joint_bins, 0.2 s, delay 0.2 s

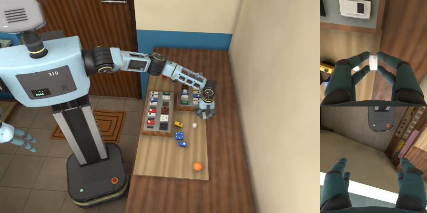R joints 127 44 -101 115 -60 93 159, 380 -129 427, 0 0 -100, 0 100 0, 112, tips 19 -66 131, 19 66 131, -19 66 131, -19 -66 131. L joints -29 62 31 49 -108 73 21, 190 730 64, 0 0 -100, 29 96 0, 13, tips 19 14 129, 19 -15 130, -19 -14 130, -19 15 129. Torso joints 806. Base. Camera 926 226 1132, -62 20 -76, 30 95 0

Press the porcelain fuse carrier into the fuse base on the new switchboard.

128 128 128 128 128 128 128 255 128 128 128 128 128 128 128 128 128 128 128 128 109 92 166 178 115 152 74 0 128 128 128 128 128 128 128 128 128 128 128 128 129 128 128 128
